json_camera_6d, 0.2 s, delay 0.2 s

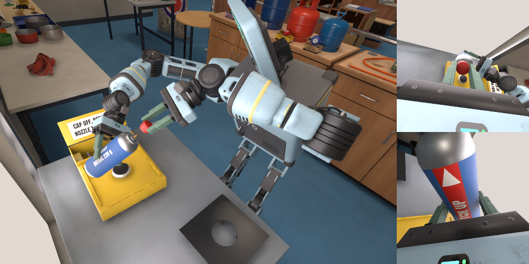R -273 81 685, 5 88 -47, -57 -36 -74, 65. L -134 -22 616, -84 54 10, -46 -78 43, 29. Base. Camera 792, 8 -75 -66
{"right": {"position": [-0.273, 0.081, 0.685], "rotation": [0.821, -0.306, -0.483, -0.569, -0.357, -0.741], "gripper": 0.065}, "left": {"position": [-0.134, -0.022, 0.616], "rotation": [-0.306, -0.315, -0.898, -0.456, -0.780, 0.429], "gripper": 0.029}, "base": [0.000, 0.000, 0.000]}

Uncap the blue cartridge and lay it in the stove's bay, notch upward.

{"right": {"position": [-0.316, 0.062, 0.751], "rotation": [0.980, 0.004, -0.199, -0.194, -0.208, -0.959], "gripper": 0.055}, "left": {"position": [-0.112, 0.013, 0.644], "rotation": [-0.638, -0.368, -0.677, -0.295, -0.695, 0.656], "gripper": 0.001}, "base": [0.000, 0.000, 0.000]}
